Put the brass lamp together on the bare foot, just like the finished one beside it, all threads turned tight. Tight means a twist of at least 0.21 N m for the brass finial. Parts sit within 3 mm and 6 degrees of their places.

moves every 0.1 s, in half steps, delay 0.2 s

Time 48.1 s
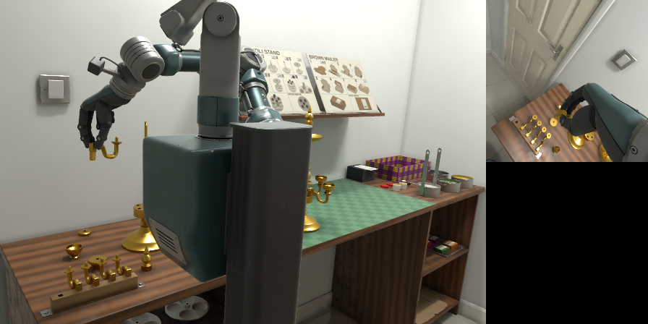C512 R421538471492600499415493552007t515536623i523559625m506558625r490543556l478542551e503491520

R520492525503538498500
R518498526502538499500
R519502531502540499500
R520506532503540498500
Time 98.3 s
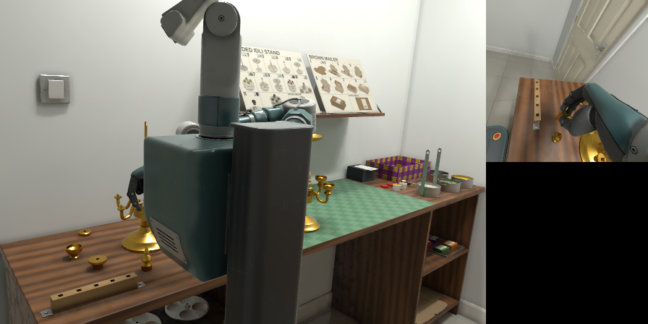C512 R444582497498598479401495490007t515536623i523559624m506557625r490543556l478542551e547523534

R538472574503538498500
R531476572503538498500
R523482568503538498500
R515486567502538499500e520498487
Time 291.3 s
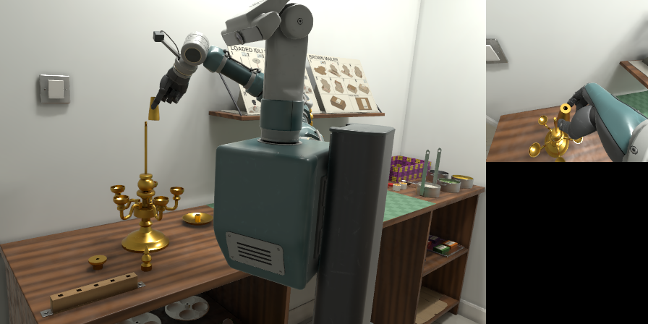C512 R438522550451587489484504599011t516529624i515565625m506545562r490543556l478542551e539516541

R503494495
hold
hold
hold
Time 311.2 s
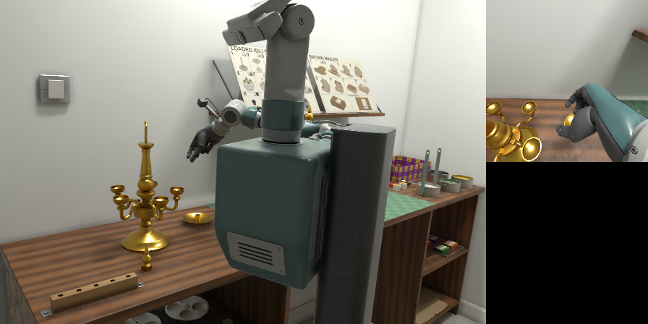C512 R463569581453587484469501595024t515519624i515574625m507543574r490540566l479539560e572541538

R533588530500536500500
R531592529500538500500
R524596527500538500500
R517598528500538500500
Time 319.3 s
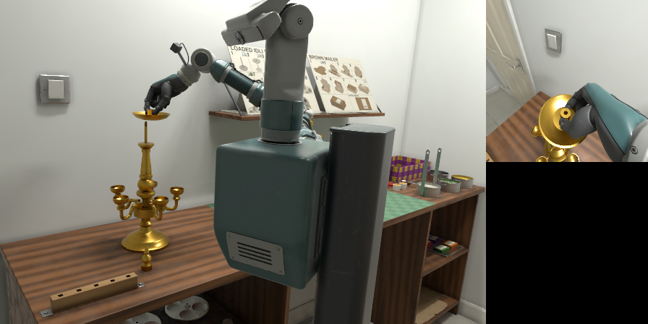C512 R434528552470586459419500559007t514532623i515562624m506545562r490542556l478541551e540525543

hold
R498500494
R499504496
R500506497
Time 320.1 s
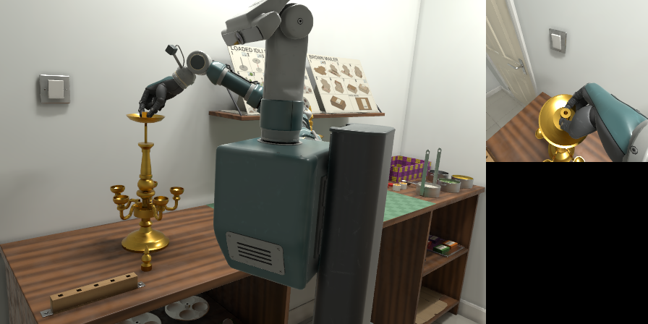C512 R431529549469586459419499559007t514532623i515562624m506545562r490542556l478541551e540525543

hold
hold
hold
hold
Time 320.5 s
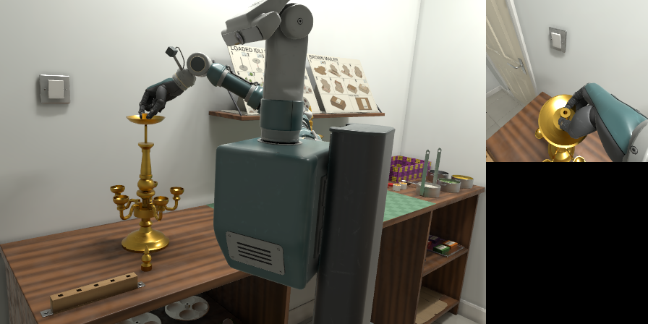C512 R431530549469586459419499559007t516532623i515563624m506545562r490543556l478541551e540526543

Rt502522492i504478491
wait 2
R502504496502494499500
R500508497502488499500
R499510498500482500500
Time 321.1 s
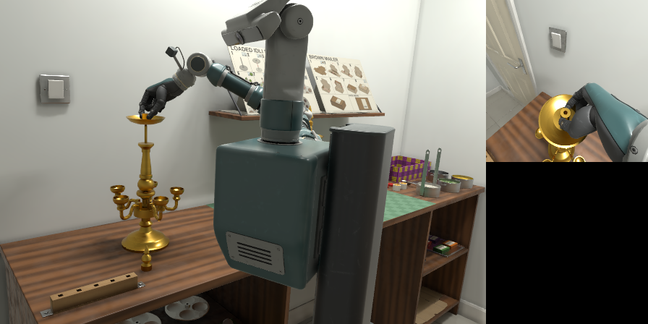C512 R431530549469586459419499558007t515532623i515563624m506545562r490543556l478541551e540526543

R499508498500478500500
R498504497500476500500
R498500494500476500500
R501498494500476500500
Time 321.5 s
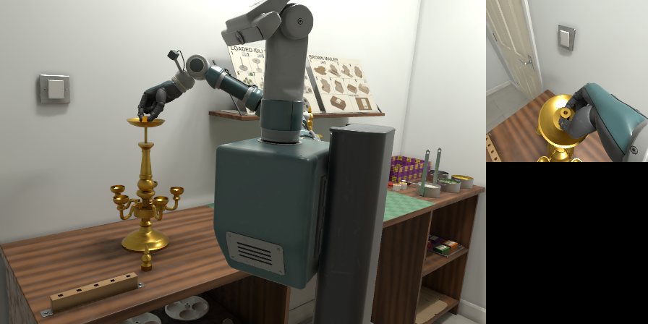C512 R431533549476586455412500547007t515532623i515562624m506545562r490543556l478541551e538527543

R503500495500476500500e482498499
R502500496500476500500
R502498499501476502500
R502500499501484502500
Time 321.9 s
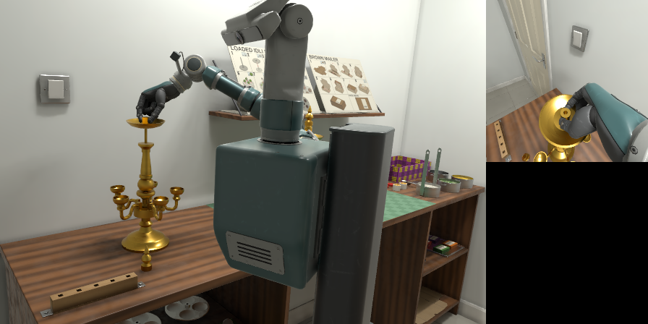C512 R431533549484586451405500530007t515532623i515563624m506545562r490543556l478541551e534527543

R500502497500494500500
R500512497
R500526497
R500544497
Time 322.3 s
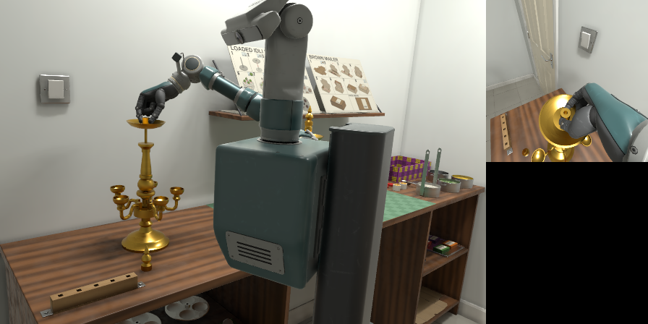C512 R431534549489586450402499521007t515532623i515563624m506545562r490543556l478541551e531527543

R502552496
R502544496
R502526496
R502510496
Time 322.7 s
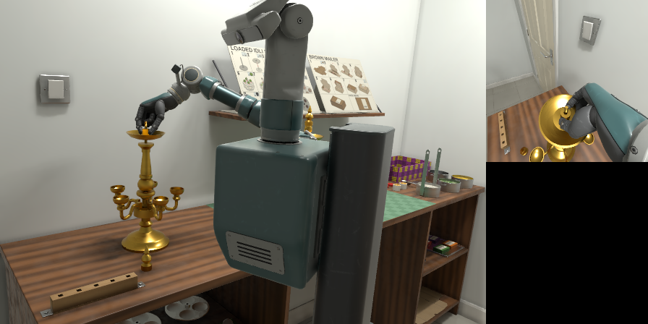C512 R431543549489586450402500521007t515532623i515563624m506545562r490543556l478541551e533531544

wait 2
Rt502516495i503483494
R500498497t501506498i501494498
R501494502t500499500i500501500
R504492512t500499500i500501500
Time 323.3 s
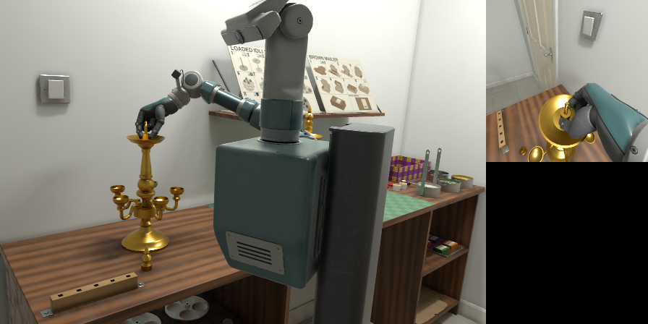C512 R431546549489586450402500521007t515532623i515563624m506545562r490543556l478541551e534533544

R510482538t500498500i500501500e488488497
R515476562t500500499e481482495
R519474569500502500500t500495500i500504500m500499503r500499502l500499501
R521482562500506500500t500489501i500511501m500499506r500500504l501497503
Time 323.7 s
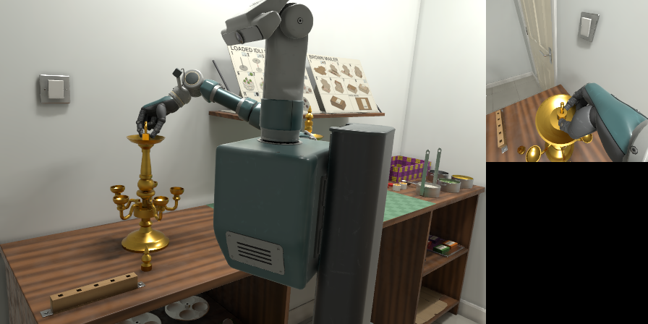C512 R432544553489586450402500521010t515530624i515565625m506545562r490543556l478541551e533532544

R537506550501516502500t500489501i500509501r500499504l500498505
R556536540502528499500m500500506l500499503
R572562527502536499500i500502500m500500506r500497504l500500502
R575576512500538500500r500498504l501500502
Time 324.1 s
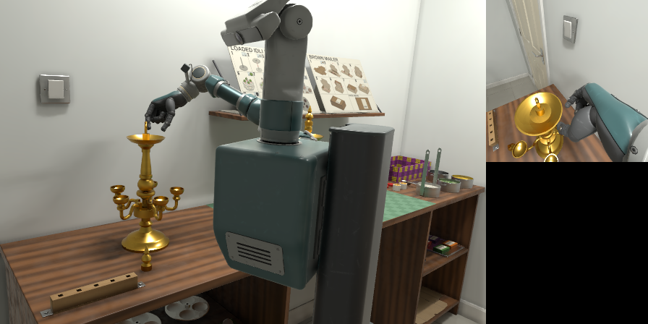C512 R437542566486586451404499526023t515521624i515574625m506544568r490542560l479539554e532530544

R576584499500538500500r500499504
R575582489500538500500m500500501l500500502
R575580482500538500500l500500502
R576580476500538500500r500500501
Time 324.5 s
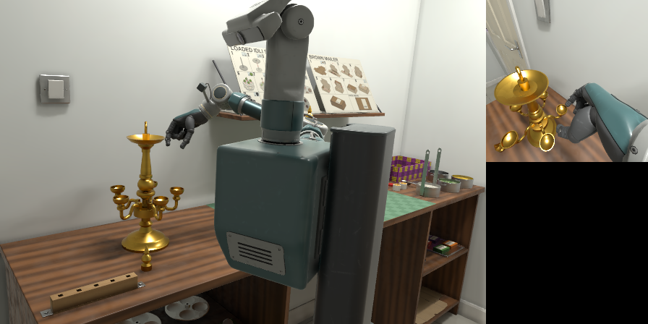C512 R452557571474586456414500551027t515518624i515576625m506544573r490540564l479539557e556538543

R577580472500538500500
R579576471499538498500
R579574468499538498500
R581570467500538500500
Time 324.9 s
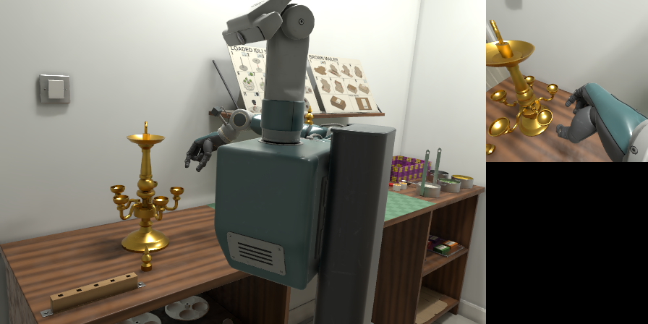C512 R468574567462586466432499573027t515518624i515576625m506544574r490540566l479539559e579543535

R582568466500540500500
R585564466499540498500
R587562468499538498500
R589560471500538500500
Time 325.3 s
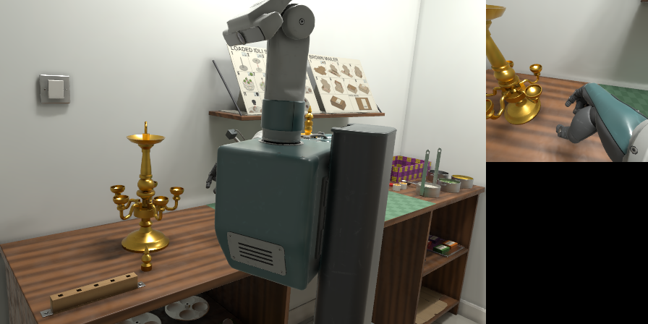C512 R485590561454586478455499589027t515518624i515576625m506544574r490540566l479539559e596542523

R591556474500538500500
R594552477500538497500
R598548482500540497500
R600546488500540500500e551566399
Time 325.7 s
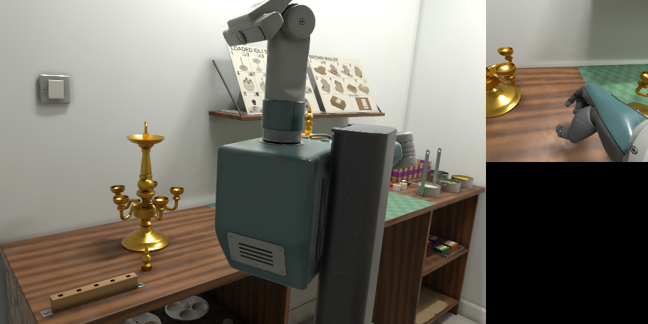C512 R503602556450586491482500598027t515518624i515576625m506544574r490540566l479539559e608541509

R603542495500538500500e544568394
R604538503499536498500e529526417
R601534512498534497500e517472451
R589530519499530498500e510456474
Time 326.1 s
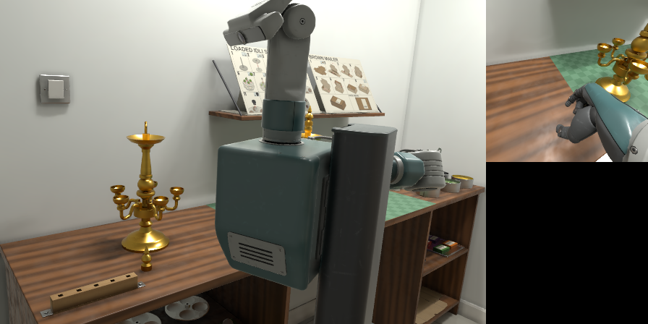C512 R524612554449586506510499599027t515518624i515576625m506544574r490540566l479539559e618551489

R564522521502522499500e502460496
R541514516502516499500
R517508509
R505504503499504498500e497494510
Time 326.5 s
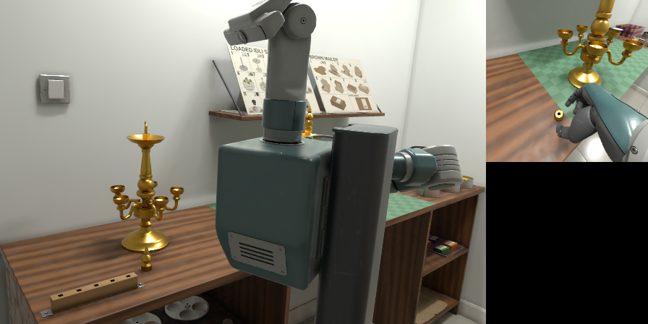C512 R544618557452586516531500595027t515518624i515576625m506544574r490540566l479539559e621544481

Re497490512
R497500500500502500500
R497500500
hold
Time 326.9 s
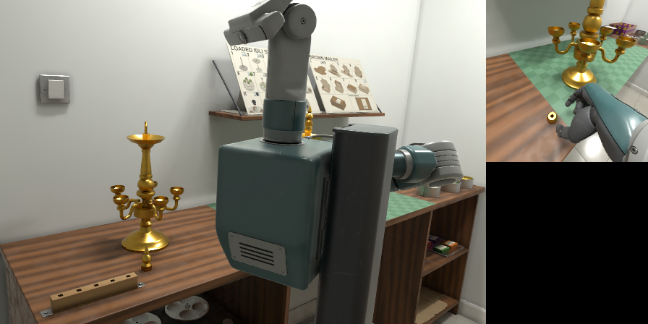C512 R546619558453587518535500594027t515518624i515576625m506544574r490540566l479539559e621543482

hold
hold
R494500499
R493502501
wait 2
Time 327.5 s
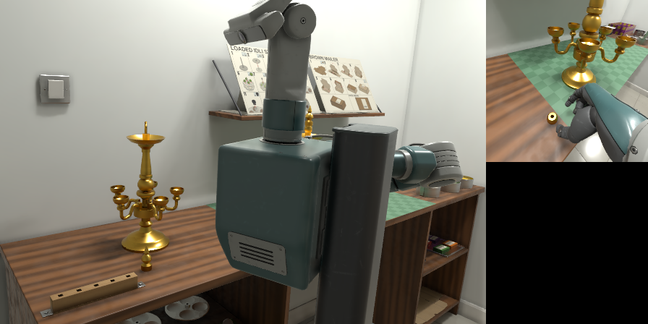C512 R546619559453586518536500593027t515518624i515576625m506544574r490540566l479539559e621543482

hold
R477512506
R457526513t500502500i500497500
R460538514i500498500
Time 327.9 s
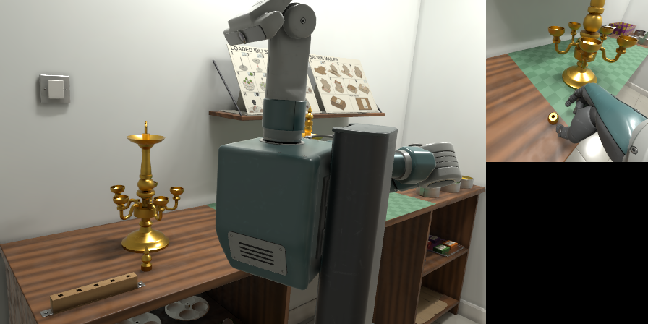C512 R546620559453586518536500593027t515518624i515576625m506544574r490540566l479539559e621544483

R478542507499500498500t500508499i500493499m500500499r500500499l500501499
R490530500t500503500i500497500m500500501r500501500l500500501
R497516500t500505499i500494499m500499500r500500499l501500500
Rt500499501i500501501m500500501r500500501l500500501
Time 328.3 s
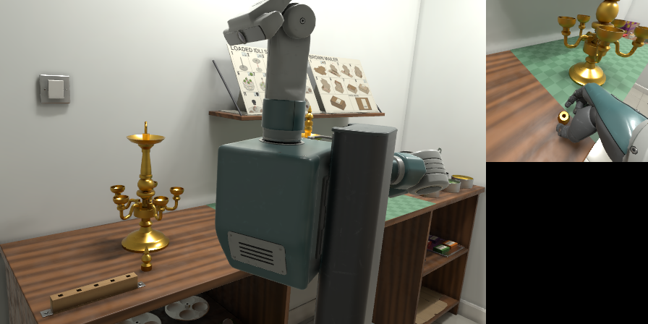C512 R539627561453587518536500593022t515521624i515572625m506544574r490540566l479539559e618551491

hold
Rt500497500i500499500
Rt500498500i500494500
Rt500499500
